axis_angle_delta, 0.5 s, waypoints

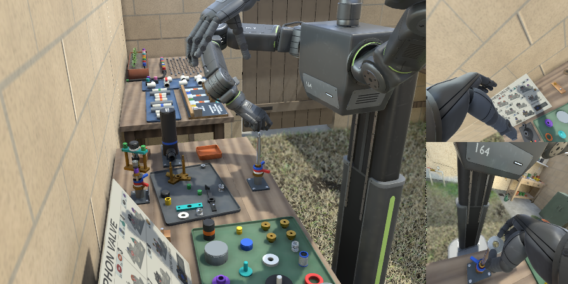R 292 -67 1054, -27 -26 -93, -69 72 0, 17, tips 14 19 91, 14 58 91, 6 38 53, -8 36 48, -18 35 43. L 542 340 1383, 0 0 -100, -100 0 0, 81, tips 13 10 103, 18 -89 104, 3 -90 105, -11 -90 102, -24 -88 86. Base. Camera 745 993 1522, -25 -88 -40, -96 28 -3

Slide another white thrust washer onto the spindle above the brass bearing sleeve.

right position: -0.5 -0.3 -0.2; rotation: 0.08 0.25 0.97 1.6; gripper: 1.4; thumb: -0.1 0.1 -0.2; index: 0.1 -0.3 -0.1; middle: 0.0 -0.1 0.3; ring: 0.0 0.0 0.1; little: 0.0 0.0 0.1
left position: 0.0 0.0 0.0
base: 0.0 0.0 0.0
